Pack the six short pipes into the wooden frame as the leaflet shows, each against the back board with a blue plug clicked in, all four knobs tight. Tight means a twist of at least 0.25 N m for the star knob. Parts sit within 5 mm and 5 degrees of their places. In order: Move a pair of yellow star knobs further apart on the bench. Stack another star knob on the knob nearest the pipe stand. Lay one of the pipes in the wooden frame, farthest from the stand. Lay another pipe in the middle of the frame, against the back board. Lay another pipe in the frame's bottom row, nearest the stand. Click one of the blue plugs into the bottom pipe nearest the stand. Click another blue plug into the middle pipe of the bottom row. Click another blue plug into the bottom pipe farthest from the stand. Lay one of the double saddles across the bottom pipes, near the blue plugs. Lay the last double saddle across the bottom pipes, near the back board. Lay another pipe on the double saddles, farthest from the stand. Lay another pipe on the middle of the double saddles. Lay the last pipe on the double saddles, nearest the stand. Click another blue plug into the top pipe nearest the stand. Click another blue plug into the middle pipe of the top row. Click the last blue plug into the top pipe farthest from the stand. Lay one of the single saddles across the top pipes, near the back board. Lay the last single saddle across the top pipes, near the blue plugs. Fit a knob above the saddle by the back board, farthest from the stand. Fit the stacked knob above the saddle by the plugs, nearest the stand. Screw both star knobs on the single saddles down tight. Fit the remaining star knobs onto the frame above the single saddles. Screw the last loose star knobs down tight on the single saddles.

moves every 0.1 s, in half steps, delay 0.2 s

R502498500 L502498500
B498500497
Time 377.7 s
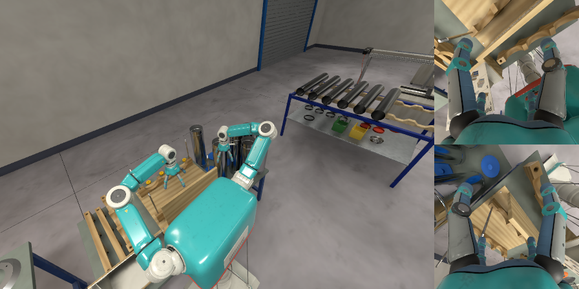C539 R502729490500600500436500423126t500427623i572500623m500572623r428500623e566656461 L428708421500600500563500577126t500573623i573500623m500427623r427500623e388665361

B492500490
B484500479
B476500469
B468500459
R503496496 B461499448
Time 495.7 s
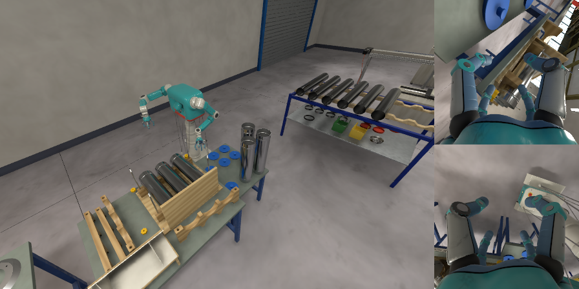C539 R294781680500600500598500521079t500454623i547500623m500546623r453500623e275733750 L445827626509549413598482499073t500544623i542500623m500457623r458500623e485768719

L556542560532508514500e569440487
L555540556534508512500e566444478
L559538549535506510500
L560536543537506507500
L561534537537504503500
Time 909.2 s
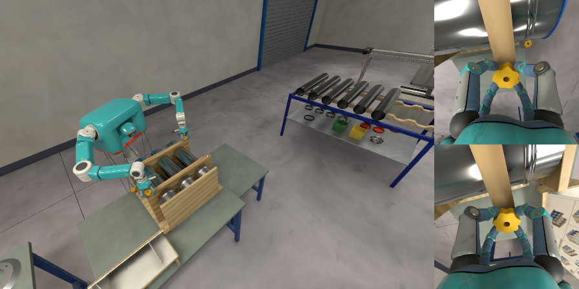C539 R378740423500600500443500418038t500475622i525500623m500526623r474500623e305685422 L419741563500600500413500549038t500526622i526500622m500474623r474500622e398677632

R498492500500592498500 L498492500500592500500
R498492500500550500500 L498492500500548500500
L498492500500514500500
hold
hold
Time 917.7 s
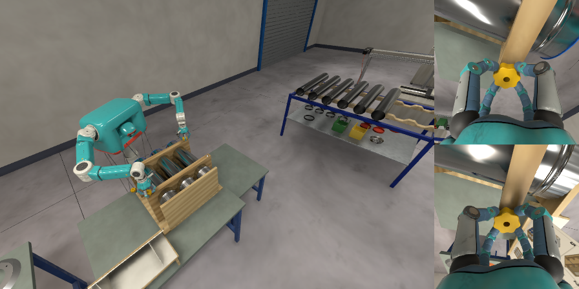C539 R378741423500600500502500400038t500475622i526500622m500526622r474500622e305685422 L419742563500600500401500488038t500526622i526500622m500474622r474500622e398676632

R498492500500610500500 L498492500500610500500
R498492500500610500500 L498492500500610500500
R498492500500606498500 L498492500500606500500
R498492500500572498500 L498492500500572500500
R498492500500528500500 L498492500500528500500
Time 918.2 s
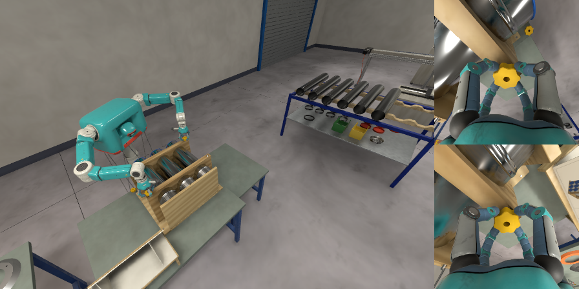C539 R378741423500600500415500447038t500475622i526500622m500526622r474500622e305687422 L419742563499600501440499580038t500526622i526500622m500474622r474500622e398677631

hold
hold
Rt500515494i477500490m500477490r523500490 Lt500485493i478501490m500522490r522501490
Rt500503499i496500499m500496499r504500499 L498494500t500497499i496500499m500504499r504500499
R498494500t500499500i501500500m500501500r499500500 Lt500501500i501500500m500499500r499500500
Rt500498500i502500500m500502500r498500500e502494500 Lt500502500i502500500m500498500r498500500
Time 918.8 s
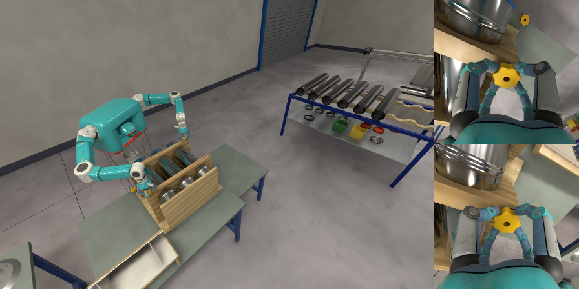C539 R378741423500600500406500467039t500474622i526500623m500527623r473500623e305687422 L419742563500600501459499591039t500527622i527500623m500474623r474500623e398677631

Rt500497500i503500500m500503500r497500500 Lt500503500i503500500m500497500r497500500
Rt500495500i506500500m500504500r495500500 Lt500505500i505500500m500494500r494500500
Rt500495500m500505500r495500500 Lt500506500i505500500m500494500r494500500
Rt500496500 Lt500503500
hold
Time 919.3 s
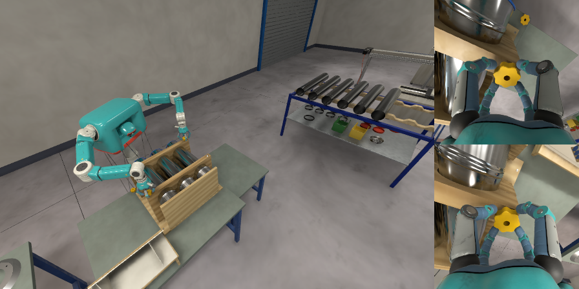C539 R379740423500600500406500467052t500468622i533500623m500533623r467500623e305686422 L419741563500600501459499591053t500534623i533500623m500467623r467500623e398677631

Rt500498501i501500500
Ri501500500 Li501500500m500499500
L498498502t500501500
R498498502500484500500 L498498502498486500500
R498498500500444500500 L498498502500450498500
R498498500500412500500 L498498500500422498500
R498496500500400500500 L498498498500412500500
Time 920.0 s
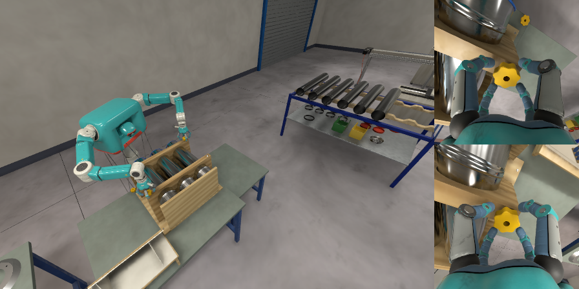C539 R378741423500600500414500449056t500465623i534500623m500534623r466500623e305686422 L419742563500600500444500583056t500535623i535500623m500466623r466500623e398677632

R498496500500398500500 L498496500500408500500
R498496500500398500500e498490498 L498496502500408500500
R498496502500398500500 L498496502500410500500
R498496502500398500500 L498496500500408500500
R498498500500398500500 L498498500500408500500
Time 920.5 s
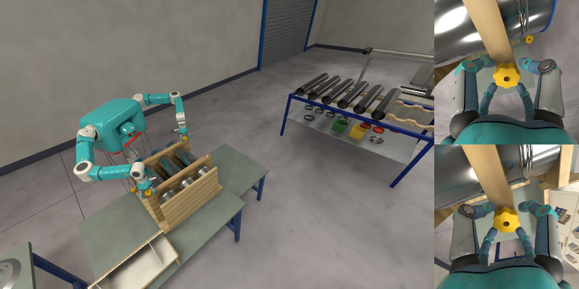C539 R378741423500600500483500401056t500465623i534500623m500535623r466500623e305685422 L419742563500600500402500520056t500535623i535500623m500466623r466500623e398677631

R498498500500398500500 L498498500500410500500e500494500
R498496500500398500500 L498496500500410500500
R498496500500398500500 L498496502500408498500
R498496500500398500500 L496498502500408500500
R498496500500398500500e502494500 L498498500500408500500
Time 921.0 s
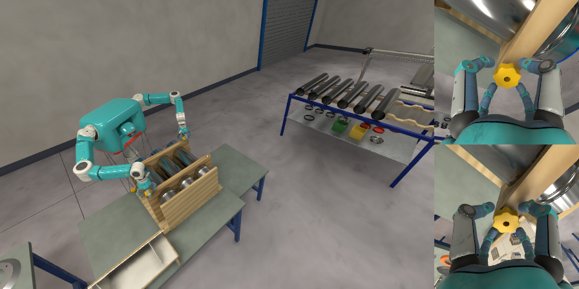C539 R378741423500600500579500438056t500465623i534500623m500534623r466500623e305685422 L419742563500600500428500431056t500535623i535500623m500466623r466500623e398676631

R498496500500398500500 L498496500500408500500
R498498500500398500500 L498496500500410500500
R498498502500398500500 L498498500500410500500
R498498502500398500500 L498498500500408498500
R498498500500398500500e504494500 L498496500500408498500
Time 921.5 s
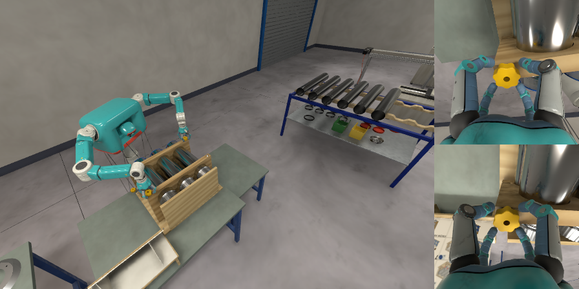C539 R378741423500600500598500521056t500465623i534500623m500534623r466500623e305684422 L419742563499600500498500400056t500535623i535500623m500466623r466500623e398677631

R498496500500396500500 L498496502500410500500
R498494500500398500500 L498496502500410500500
R498496502500398500500 L498498500500408500500
R498498502498398500500 L498498500500408500500
R498498500498398500500 L498496500500408500500
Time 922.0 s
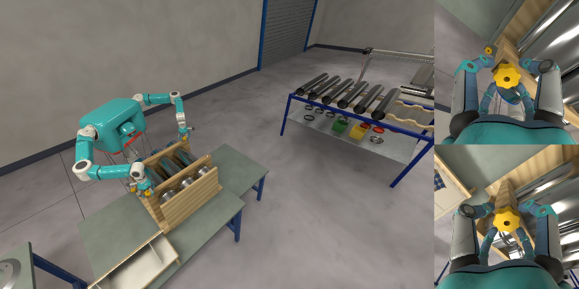C539 R379741423500600501528499596056t500465623i534500623m500534623r466500623e305683422 L419742563500600500581500441056t500535623i535500623m500466623r466500623e398677632

R496498500500398500500e498492498 L498496500500408500500
R496496500500398500500 L498498500500410500500e500494500
R498496500500414500500 L498498502500424500500
R498498502500452500500 L498496502500460500500
L498498500500488500500
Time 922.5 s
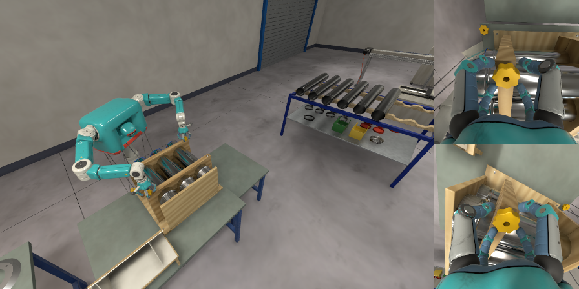C539 R378741423500600500440500580056t500465623i534500623m500535623r466500623e305682422 L419742563500600500598500520056t500535623i535500623m500466623r466500623e398677632

hold
hold
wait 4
Rt500507500i493500500m500493500r507500500 Lt500494500i494500500m500506500r506500500
Rt500513500i488500500m500488500r512500500 Lt500489500i488500500m500511500r512500500
Ri488500500m500488500 Lt500489500m500511500
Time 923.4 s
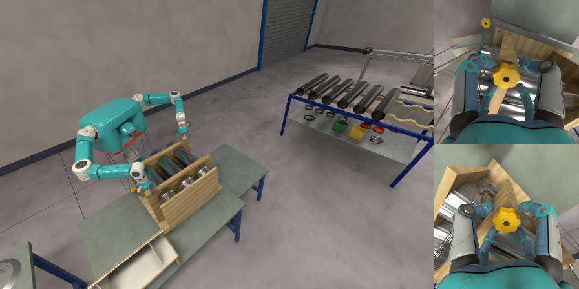C539 R378741423500600500435500576054t500466623i533500623m500534623r467500623e305682422 L419742563500600500597500525054t500534623i534500623m500466623r466500623e398677631

Rt500506498i491500498m500491498r509500498 Lt500498499i496500499m500504499r504500499
Rt500514492i480500490m500480490r520500490 Lt500491496i484500493m500516493r515500493
Rt500524487i468500481m500468481r532500481 Lt500481490i471500484m500529484r528500484
Rt500526486i465500478m500465478r535500478 Lt500475487i464500478m500535478r535500478
Lt500477488i465500479m500534480r534500480
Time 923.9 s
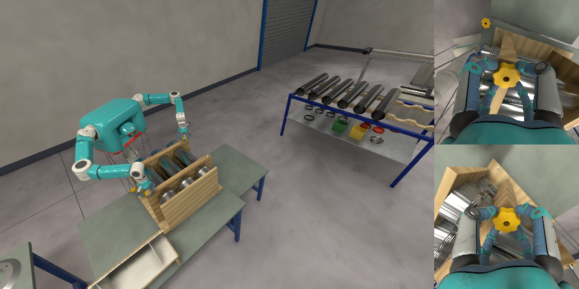C539 R378741423500600500435500576038t500474623i526500623m500526623r474500623e305682422 L419742563500600500597500525040t500527622i527500623m500473622r474500622e398677631

hold
hold
R498494502500516500500 L498494500500514500500
R498494502500556500500 L498494500500550500500
R498494502500590500500 L498494502500578500500
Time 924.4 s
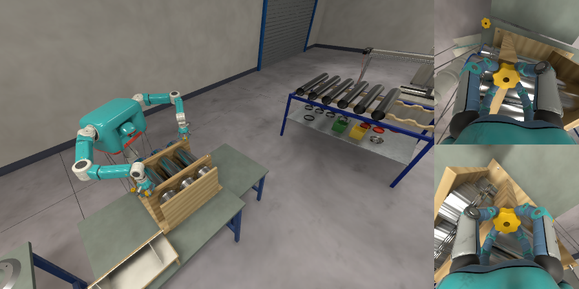C539 R378741423500600500436500577038t500474622i526500623m500526622r474500622e305682422 L419742563500600500597500524039t500526622i527500622m500473622r474500622e398677631

R498494502500602500500 L496494502500588500500
R498494502500602498500 L498494502500590500500
R498494502500602498500e502498500 L498494502498590500500
R498494502500602500500 L498494502498588500500
R498494502500602500500 L498494502500588498500
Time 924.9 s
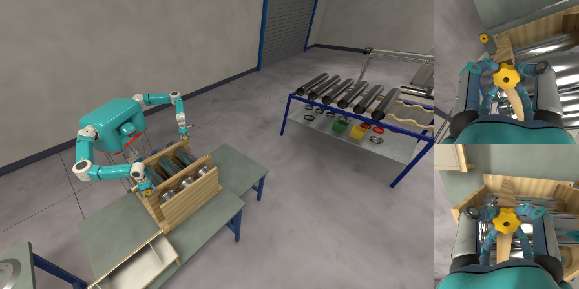C539 R378741423501600500516500599038t500474622i526500622m500526622r474500622e305683422 L419742563499600501587501451039t500526622i527500622m500473622r474500622e398677631

R498494502500602500500 L498494502500590498500
R498494502500602500500 L498494502500590500500
R498494502500604498500e498496498 L498494502500590500500
R498492502500604498500 L498494502500590500500
R498492502500602500500 L498494502500588500500
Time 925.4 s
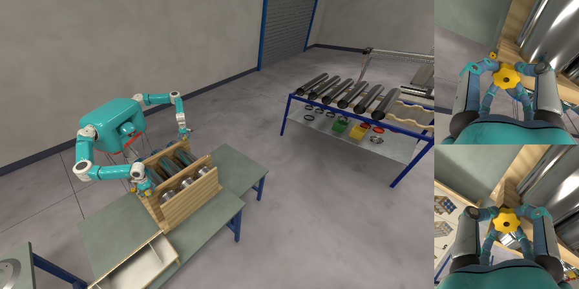C539 R378741423500600500595500533038t500474622i526500622m500526622r474500622e305684422 L419742563500600501512501401039t500526622i527500622m500473622r474500622e398677631

R498494502500602500500 L500492502500588500500
R498492502500602500500 L500492502498590500500
R498492502500602500500 L498494502498590500500
R498492502498604498500e502498500 L498492502500590500500
R498492502498602498500e498492498 L500492500500590500500
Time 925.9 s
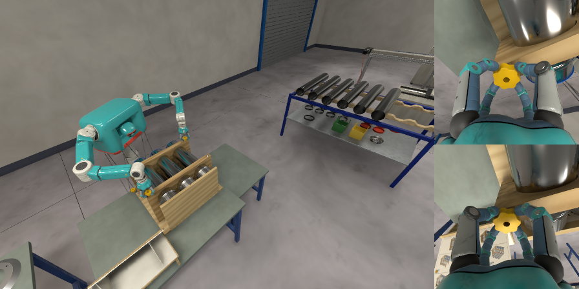C539 R378741423500600501580500440038t500474622i526500622m500526622r474500622e305685422 L419742563500600500433500426039t500526622i527500622m500473622r474500622e398677632

R498492500500602498500 L500492500500590500500
R498492500500604500500 L498492500500590498500
R498492502500604500500 L500492500500590498500
R498492502500602498500 L500492500498590500500
R498492500500586498500 L498492500498576500500
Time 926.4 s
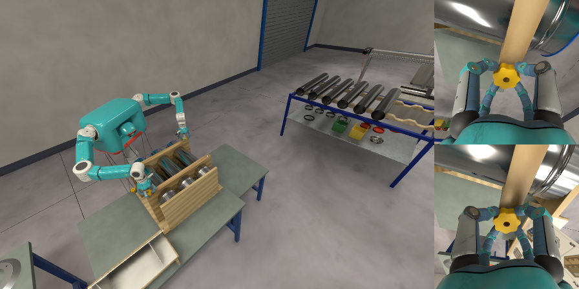C539 R378741423500600500495500400038t500474622i526500622m500526622r474500622e305685422 L419742563500600501400500501039t500526622i526500622m500474622r474500622e398677632

R498492502500548500500 L498492500500542500500
hold
R498492500500506500500
hold
Rt500516493i477499489m500478489r523499489 L498494500t500486494i478500490m500521490r521500490
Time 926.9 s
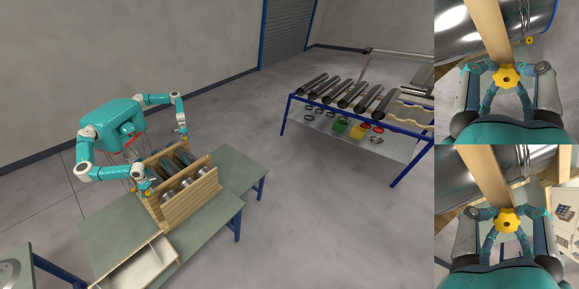C539 R378741423500600500458500409038t500474622i526500623m500526622r474500622e305686422 L419742563500600501406499533039t500526622i526500622m500474622r474500622e398677632

R498494502t500503499i496500499m500496499r504500499 Lt500498499i496500499m500504499r504500499
R498494502500502500500t500499500i501500500m500501500r499500500 L498496500500502500500t500501500i501500500m500499500r499500500
R496496500500500500500t500498500i502500500m500502500r498500500 Lt500502500i502500500m500498500r498500500
R496490500t500497500i503500500m500503500r497500500 L498490502500500500500t500502500i503500500m500497500r497500500
R496468500t500494500i506500500m500506500r494500500 L496468502t500506500i507500500m500493500r494500500
R496448502t500489500i511500500m500511500r489500500 L496448502t500511500i510500500m500490500r490500500
R496442502m500509500r491500500 L496442502t500509501m500491501
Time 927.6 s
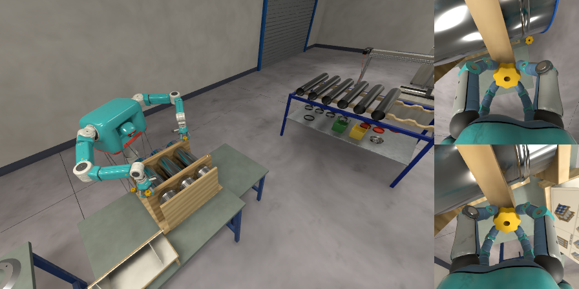C539 R378740423500600500458500409045t500471623i529500623m500530623r471500623e305685422 L419740563500600500406500533045t500530622i529500623m500471622r470500623e398676632

R498450500 L498450502t500505501m500494501
R498472500 L498474502i503500501
Li502500500m500498500
Rr499500500 L498496500i501500500
R498498500 L498496500r499500501
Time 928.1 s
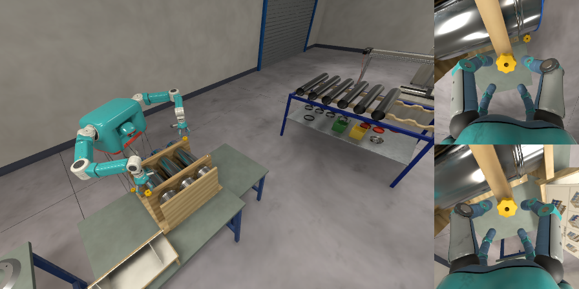C539 R378729423500600500458501409065t500460623i540500623m500539623r461500623e305681422 L419730563500600500406500534065t500540623i539500623m500461623r461500623e397671632

hold
hold
B500500494
B500500482
B500500466
R494496499 L496496499 B500499453
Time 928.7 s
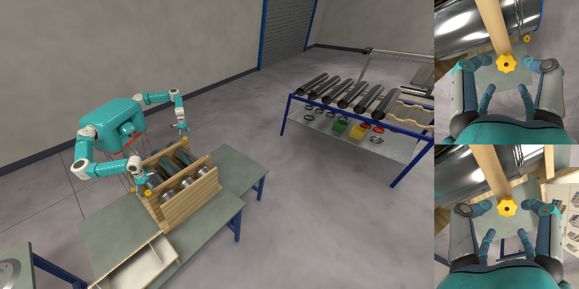C539 R377729422500600500457500410065t500460623i540500623m500539623r461500623e302681422 L420730562500600500406499534065t500540623i539500623m500460623r460500624e399671630

B500497443
R498498498 L500498498 B500495436
B500493432
L498498498 B500491433
B500488438
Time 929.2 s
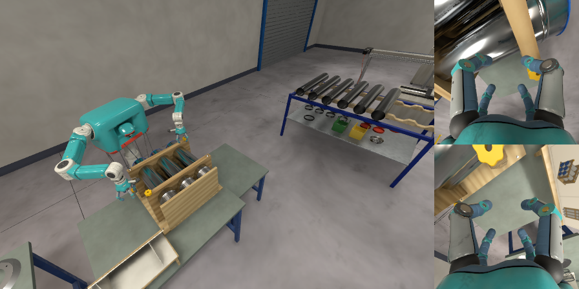C539 R343729407500600500437500422065t500460623i540500623m500539623r460500623e272681424 L417729533500600500417500555066t500540623i539500623m500460623r460500624e413671605

B500485446
B499483456
B498481469
R500496504 L500496504 B498479480
L499496506
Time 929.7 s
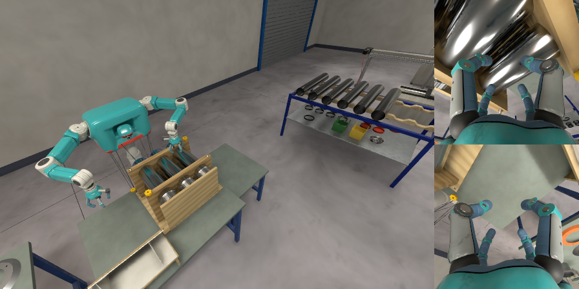C539 R316729400501600500424501435065t500460623i540500623m500539623r460500623e248681430 L412730510500600501428499570066t500540623i539500623m500460623r460500624e421671581

R498496502
hold
R500498500
hold
hold
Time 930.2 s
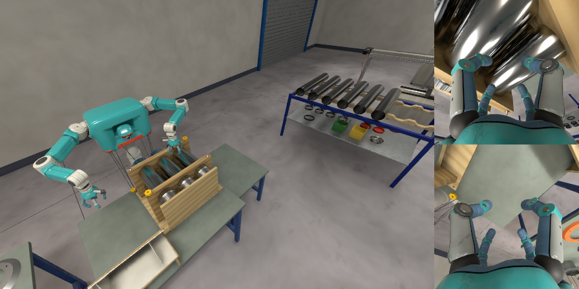C539 R313729400500600500422501437065t500460623i540500623m500539623r460500623e247681431 L411730508500600500430500571066t500540623i539500623m500460623r460500624e422671580

hold
hold
hold
hold
R494502529500480500500 L508498529500504500500 B500500500
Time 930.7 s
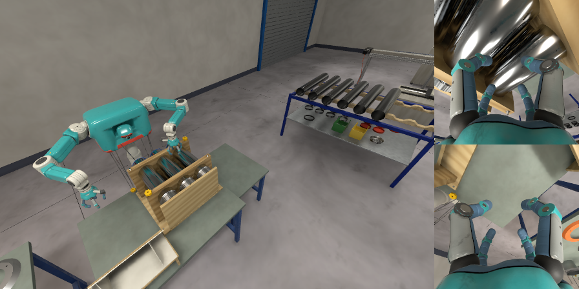C539 R312729400501600500422500437065t500460623i540500623m500539623r460500623e246681431 L411730508500600500430500572066t500540623i539500623m500460623r460500624e422671579

R485504560500458500500 L515500559500508500500
R476504584500444500500 L520500582500512498500
R474506598500434500500 L524500596500512498500
R472508600500432502500 L524500600500512498500
R474510598500432502500 L523502600502512498500
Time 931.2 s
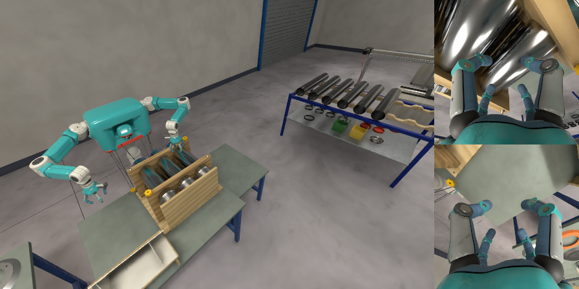C539 R307731417500600500453500412066t500460623i540500623m500539623r460500623e236681432 L415730524501600500436500577066t500540623i539500623m500460623r460500624e425670595

R474514596500432500500 L521504600502510498500
R472516596502432502500 L518504598502510498500
R470518596502428502500 L514506599502510498500
R469526593500426502500e486504504 L512512599502508498500
R470536584500424502500 L510516599502508498500
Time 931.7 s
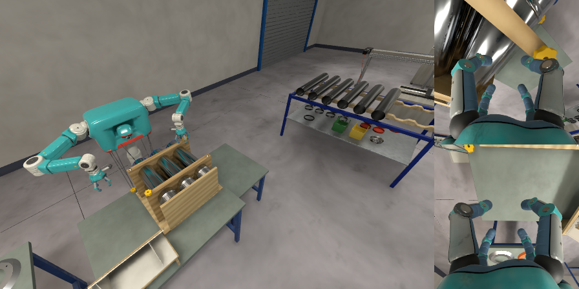C539 R300735444500600499519499402066t500460623i540500623m500539623r460500623e228683434 L421732552503600501444501583066t500540623i539500623m500460623r460500624e424666623

R471544576502422502500 L508520598504510498500
R474556566502422502500 L506530594504510498500
R477566557502424502500 L501540589502512498500
R480576551502424500500 L494552581502516498500
R481582545502424500500 L489562574504518500500
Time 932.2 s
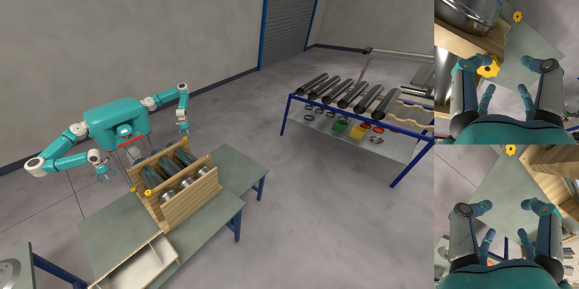C539 R292750464499600499580500440066t500460623i540500623m500539623r460500623e227690435 L423740578506600502453501588066t500540623i539500623m500460623r460500624e414661645

R485586542502430500500 L482572563502520502500
R489588542502434500500 L478578551500524502500
R495588543502438500500 L475582541500526502500
R500586546502444498500 L472586536500526504500
R502584550502450498500 L471590530500526504500
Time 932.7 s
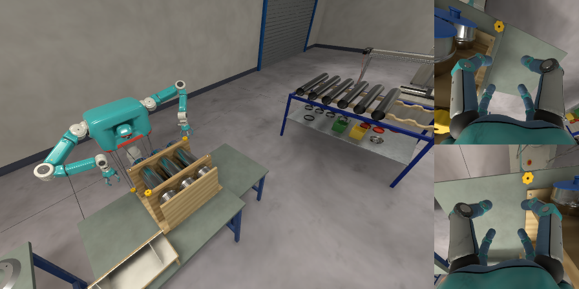C539 R289775476499600500600501503066t500460623i540500623m500539623r460500623e229705438 L418761595505600503473499596065t500540623i539500623m500460623r460500624e410663651

R504584552500454500500e537556520 L473590524499526504500e518548484
R507580554500462500500e541558525 L474592517499524504500e520554479
R507576554500470500500e536558530 L477594513499522504500
R507572539500480500500e528550529 L479594507499518504500
R511566521500490498500e522540528 L482590500498512502500
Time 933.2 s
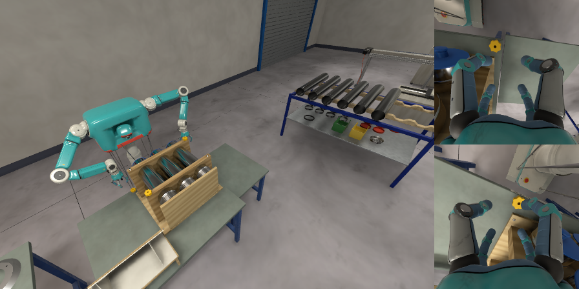C539 R290798490499600500591500543066t500460623i540500623m500539623r460500623e239721445 L410787601501600501497499600065t500539623i539500623m500460623r460500624e415678646

R513560508 L489582493498508500500
R512552502 L495570489
R506530501 L498560484500502500500
L500550486
R500498500 L499528492
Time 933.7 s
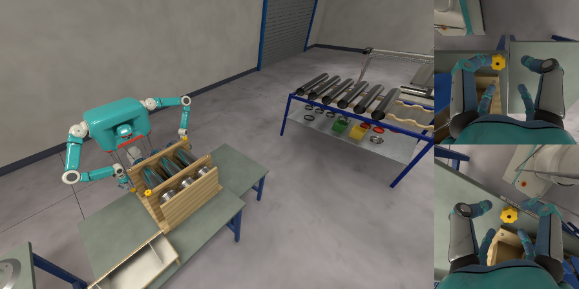C539 R293813493500600500588500547066t500460623i540500623m500539623r460500623e243729451 L407808600500600500504500600065t500540623i539500623m500460623r460500624e416696639

L498508498
hold
hold
R516510500 L497512488
R530524498 L493528477
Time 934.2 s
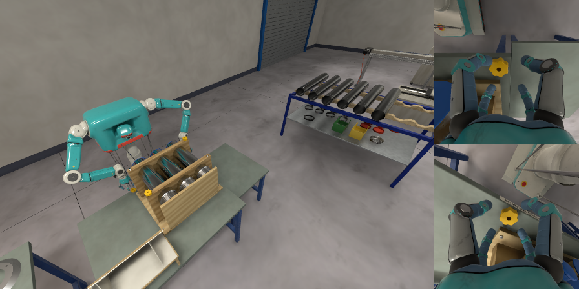C539 R294814493500600500588500547066t500460623i540500623m500539623r460500623e243729451 L407814598500600500504500600065t500539623i539500623m500460623r460500624e416700637

R530534498 L493536475
R524536499 L494538483
R512534501498502500500 L495536491
R502530500 L498530498
R498518500500500500500 L500516500
